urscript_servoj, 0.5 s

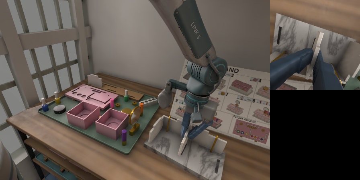R joints 35 54 84 1 42 -34, 552 -362 97, 1 1 -100, 4 100 1, 7. Torso joints 299. Base. Camera 120 -395 483, 75 44 -49, 52 -85 4
servoj([0.6129, 0.9376, 1.4634, 0.0258, 0.7365, -0.5968])
rq_move(236)
set_torso([0.299])
set_base([0.000, 0.000, 0.0000])

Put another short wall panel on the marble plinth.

servoj([0.6147, 0.9462, 1.4594, 0.0254, 0.7334, -0.5897])
rq_move(255)
set_base([0.000, 0.000, 0.0001])
